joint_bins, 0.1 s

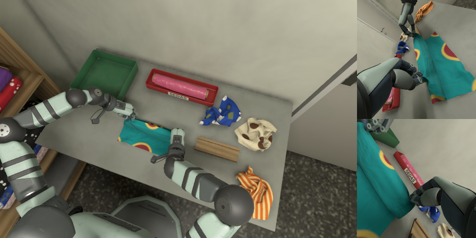R joints 137 20 48 127 42 34 -6, 507 -61 88, 33 8 -94, 91 24 34, 0, tips 11 37 105, 15 43 106, 3 42 106, -10 39 102. L joints 125 47 57 96 39 -34 -97, 516 167 90, 2 -3 -100, -31 95 -3, 0, tips 13 -37 102, 18 -49 105, 3 -47 104, -11 -44 102. Torso joints 592. Base. Camera 220 -182 957, 39 15 -91, 34 -94 -1

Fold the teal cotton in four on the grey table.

127 128 128 119 125 121 121 0 128 128 128 128 128 128 128 128 128 128 128 128 127 122 127 117 128 122 127 0 128 128 128 128 128 128 128 128 128 128 128 128 128 128 128 128
